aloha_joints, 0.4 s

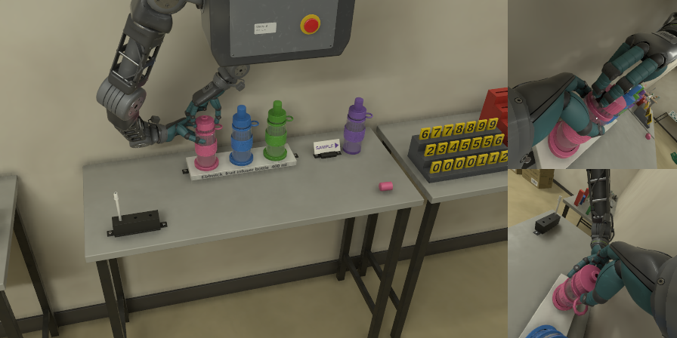R joints 68 4 -128 83 53 -14 17, 323 128 199, 0 1 -100, -1 100 1, 60, tips 15 10 125, 24 84 126, 6 86 125, -10 40 66. L joints 4 27 -38 51 -43 61 123, 325 133 146, -37 -88 -31, -92 39 0, 60, tips 15 -9 125, 24 -84 125, 7 -84 125, -10 -42 57. Torso joints 739. Base. Camera -1210 346 1213, 76 -19 -62, -23 -97 1
[0.064, 0.472, -0.667, 0.898, -0.753, 1.057, 2.138, 0.63, 0.015, -0.009, 0.125, 0.024, -0.084, 0.125, 0.007, -0.084, 0.125, -0.010, -0.042, 0.057, 1.188, 0.068, -2.233, 1.457, 0.930, -0.240, 0.299, 0.62, 0.015, 0.010, 0.125, 0.024, 0.084, 0.126, 0.006, 0.086, 0.125, -0.010, 0.040, 0.066, 0.739, 0.000, 0.000, 0.000]

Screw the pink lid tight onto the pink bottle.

[0.063, 0.473, -0.667, 0.898, -0.753, 1.057, 2.138, 0.47, 0.018, -0.050, 0.114, 0.022, -0.062, 0.122, 0.005, -0.064, 0.120, -0.010, -0.043, 0.057, 1.123, 0.113, -2.151, 1.475, 0.830, -0.315, 0.346, 0.56, 0.015, 0.017, 0.125, 0.024, 0.085, 0.126, 0.006, 0.086, 0.125, -0.010, 0.040, 0.065, 0.739, 0.000, 0.000, 0.000]
